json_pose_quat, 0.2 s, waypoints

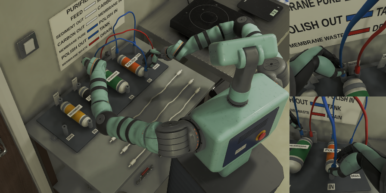R 569 -45 104, 10 57 -82, 99 -17 0, 25, tips 13 20 105, 18 58 105, 3 58 105. L 705 162 110, 26 -51 -82, -89 -46 0, 4, tips 13 -29 105, 18 -43 106, 3 -46 105. Base. Camera -406 698 1411, 50 -37 -78, -58 -81 2
{"right": {"position": [0.569, -0.045, 0.104], "rotation": [0.194, -0.730, -0.614, -0.230], "gripper": 0.025, "thumb": [0.013, 0.020, 0.105], "index": [0.018, 0.058, 0.105], "middle": [0.003, 0.058, 0.105]}, "left": {"position": [0.705, 0.162, 0.110], "rotation": [0.156, 0.814, -0.497, 0.257], "gripper": 0.004, "thumb": [0.013, -0.029, 0.105], "index": [0.018, -0.043, 0.106], "middle": [0.003, -0.046, 0.105]}, "base": [0.000, 0.000, 0.000]}

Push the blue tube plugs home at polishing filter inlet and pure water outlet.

{"right": {"thumb": [0.014, 0.020, 0.104], "index": [0.018, 0.057, 0.105]}, "left": {"position": [0.704, 0.163, 0.107], "rotation": [0.155, 0.814, -0.497, 0.257], "gripper": 0.000, "thumb": [0.013, -0.038, 0.103], "index": [0.018, -0.039, 0.104], "middle": [0.003, -0.043, 0.104]}}
